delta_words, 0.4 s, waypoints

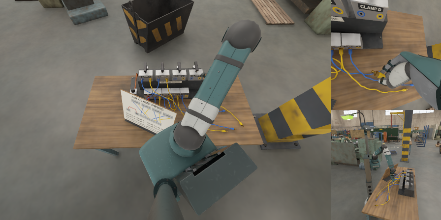R 283 772 499, -43 79 -43, 57 61 55, 9, tips 15 33 124, 23 56 125, 4 57 124. Base. Head -30 63. Camera 1811, 0 89 45, 100 0 0

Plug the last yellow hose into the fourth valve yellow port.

R left 52 down 92 away 23 tipnear 1 cw 31 close 9t503525491i497485493m500493497 B501500500 E501500
